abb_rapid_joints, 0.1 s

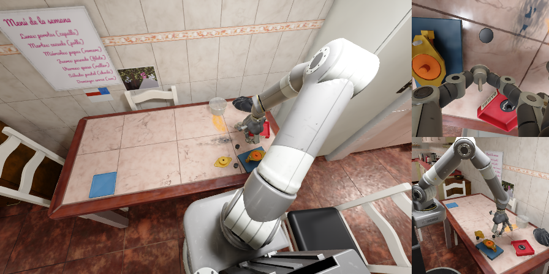R joints 54 42 27 113 -44 37 -19, 483 -257 102, 1 -1 -100, 99 12 1, 19, tips 0 -23 175, 30 106 170, 0 19 178, -30 107 170. Torso joints 829. Base. Camera 10 137 903, 56 -15 -82, -27 -96 0
MoveAbsJ [53.5,42.1,26.6,113.3,-44.1,37.1,-19.4], vmax, fine, tool0;
g_MoveTo 18.8;
Set_thumb [0.0,-22.9,175.5];
Set_index [30.3,106.0,170.1];
Set_middle [0.0,19.2,177.9];
Set_ring [-30.3,107.5,170.2];
Set_torso [829.1];
Set_base [0.0,0.0,0.0];

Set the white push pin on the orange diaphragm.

MoveAbsJ [59.7,37.4,29.2,119.2,-43.8,36.6,-21.7], vmax, fine, tool0;
g_MoveTo 4.4;
Set_thumb [0.0,-15.2,172.9];
Set_index [30.3,98.0,174.1];
Set_middle [0.0,6.8,173.5];
Set_ring [-30.3,101.4,173.2];
Set_torso [827.1];
